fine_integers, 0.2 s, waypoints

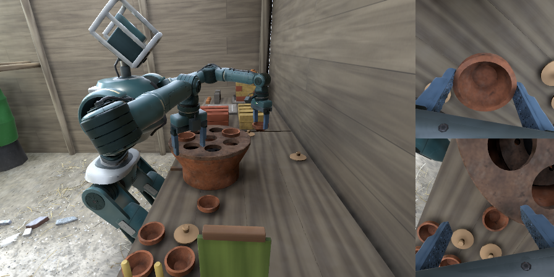R 293 -183 219, -7 8 -99, 76 65 1, 93. L 575 181 171, 1 0 -100, -43 90 -1, 76. Base. Camera 429 -852 527, -10 92 -38, 99 9 -5
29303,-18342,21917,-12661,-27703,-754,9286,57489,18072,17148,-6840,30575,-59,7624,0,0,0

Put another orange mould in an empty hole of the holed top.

30912,-23710,20961,-12200,-28839,-85,9286,55837,14019,19913,-7518,30411,-52,6663,-9,-1,-1
